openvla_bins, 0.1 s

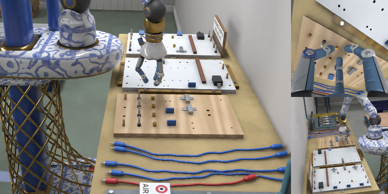R 26 -63 1397, -2 88 47, 100 1 1, 30, tips 0 -23 146, 20 11 147, -20 12 147. Base. Camera 681, 2 -88 -47

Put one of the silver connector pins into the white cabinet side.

118 131 123 128 128 128 54 128 128 128 128 128 128 128 128 128 128 128 128
